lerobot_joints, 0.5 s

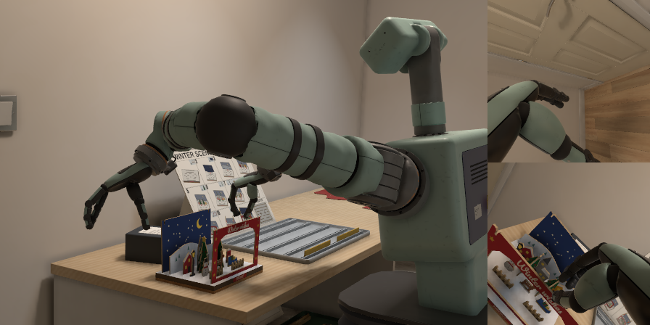R joints 70 38 -47 116 77 -121 107, 521 -58 171, 10 0 -100, 99 10 10, 13, tips 13 27 104, 17 52 106, 3 52 106. L joints 101 90 -88 114 106 -122 120, 478 433 232, -23 29 -93, -73 -68 -3, 81, tips 13 10 103, 18 -89 104, 3 -90 105. Torso joints 215. Base. Camera -344 1350 508, 52 -85 -13, -85 -53 4
{"right_j1.pos": 69.5, "right_j2.pos": 37.9, "right_j3.pos": -46.8, "right_j4.pos": 115.7, "right_j5.pos": 76.7, "right_j6.pos": -121.1, "right_j7.pos": 106.9, "right_grip.pos": 16, "right_thumb_x.pos": 12.9, "right_thumb_y.pos": 26.6, "right_thumb_z.pos": 104.4, "right_index_x.pos": 17.5, "right_index_y.pos": 52.0, "right_index_z.pos": 105.6, "right_middle_x.pos": 3.1, "right_middle_y.pos": 52.4, "right_middle_z.pos": 105.6, "left_j1.pos": 101.1, "left_j2.pos": 90.4, "left_j3.pos": -87.9, "left_j4.pos": 113.6, "left_j5.pos": 105.9, "left_j6.pos": -121.8, "left_j7.pos": 120.5, "left_grip.pos": 100, "left_thumb_x.pos": 12.9, "left_thumb_y.pos": 10.4, "left_thumb_z.pos": 103.1, "left_index_x.pos": 18.2, "left_index_y.pos": -89.1, "left_index_z.pos": 104.3, "left_middle_x.pos": 3.4, "left_middle_y.pos": -89.6, "left_middle_z.pos": 105.5, "t1.pos": 214.7, "forward.pos": 0.0, "left.pos": 0.0, "turn_left.pos": 0.0}

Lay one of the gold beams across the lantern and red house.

{"right_j1.pos": 56.6, "right_j2.pos": 55.1, "right_j3.pos": -35.6, "right_j4.pos": 125.1, "right_j5.pos": 78.4, "right_j6.pos": -112.2, "right_j7.pos": 96.4, "right_grip.pos": 16, "right_thumb_x.pos": 12.8, "right_thumb_y.pos": 26.2, "right_thumb_z.pos": 104.4, "right_index_x.pos": 17.4, "right_index_y.pos": 52.0, "right_index_z.pos": 105.5, "right_middle_x.pos": 3.1, "right_middle_y.pos": 52.5, "right_middle_z.pos": 105.5, "left_j1.pos": 100.9, "left_j2.pos": 90.3, "left_j3.pos": -88.0, "left_j4.pos": 113.5, "left_j5.pos": 105.7, "left_j6.pos": -121.6, "left_j7.pos": 120.4, "left_grip.pos": 100, "left_thumb_x.pos": 12.9, "left_thumb_y.pos": 10.7, "left_thumb_z.pos": 103.1, "left_index_x.pos": 18.2, "left_index_y.pos": -89.3, "left_index_z.pos": 104.3, "left_middle_x.pos": 3.4, "left_middle_y.pos": -89.8, "left_middle_z.pos": 105.4, "t1.pos": 215.7, "forward.pos": -0.1, "left.pos": 0.2, "turn_left.pos": 0.0}
